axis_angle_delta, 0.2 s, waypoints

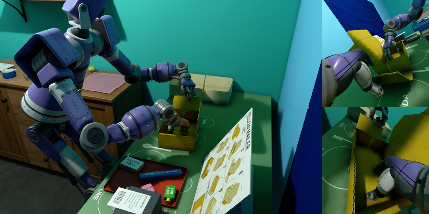R 498 14 777, 1 1 -100, 49 87 1, 70, tips 15 3 124, 23 87 125, 6 90 125, -10 41 65. L 503 259 842, 19 -49 -85, -39 76 -52, 34, tips 17 -13 109, 15 -80 111, 6 -43 74, -10 -40 66. Base. Camera 679 -955 1461, -23 85 -47, 97 25 -2

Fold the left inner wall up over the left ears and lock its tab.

right position: -0.2 -0.2 -0.9; rotation: -0.64 0.77 0.04 0.9; gripper: 6.8; thumb: 0.0 0.2 0.0; index: 0.0 0.2 0.0; middle: 0.0 -0.1 0.1; ring: 0.0 0.0 0.0
left position: -0.1 -1.7 0.1; rotation: -0.01 -0.48 -0.87 5.1; gripper: 3.3; thumb: -0.1 -0.1 0.0; index: 0.0 0.0 -0.1; middle: -0.1 0.0 0.0; ring: 0.0 0.0 -0.1
base: 0.0 0.0 0.0
